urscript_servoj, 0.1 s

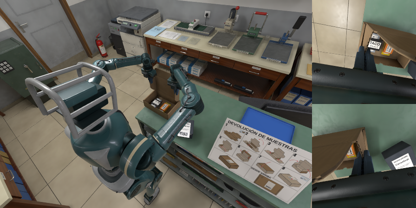R joints 107 15 -110 67 110 -81 49, 563 -79 1053, 4 0 -100, 0 -100 0, 2. L joints 103 27 -102 73 101 -85 41, 568 154 1054, 5 -1 -100, -6 -100 1, 2. Torso joints 433. Base. Camera -49 -433 1786, 47 44 -76, 58 -81 -10
servoj([1.8710, 0.2558, -1.9200, 1.1768, 1.9133, -1.4190, 0.8470]) # right
rq_move(249) # right
servoj([1.7992, 0.4693, -1.7815, 1.2663, 1.7677, -1.4877, 0.7115]) # left
rq_move(250) # left
set_torso([0.433])
set_base([0.000, 0.000, 0.0000])

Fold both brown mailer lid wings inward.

servoj([1.8783, 0.2447, -1.9298, 1.1952, 1.9032, -1.4009, 1.0166]) # right
rq_move(245) # right
servoj([1.8019, 0.4698, -1.7847, 1.3020, 1.7508, -1.4677, 0.8955]) # left
rq_move(245) # left
set_base([0.000, 0.000, 0.0003])
